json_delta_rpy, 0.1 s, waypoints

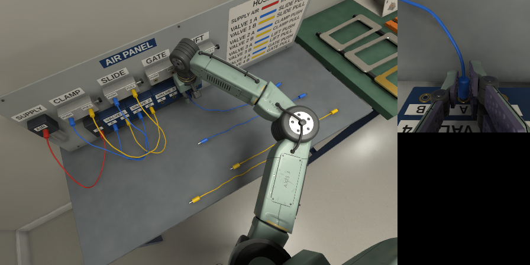R 815 -115 99, 17 -1 -99, 1 100 0, 13. Base. Camera 338 38 753, 42 -15 -89, -48 -88 -8

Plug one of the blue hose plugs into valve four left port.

{"arm": {"position": {"x": 9.0, "y": -2.2, "z": -0.1}, "rotation": {"roll": 0.3, "pitch": -0.2, "yaw": -0.1}, "grip": 0.00}, "base": {"forward": -0.2, "left": -0.2, "turn_left": 0.0}}
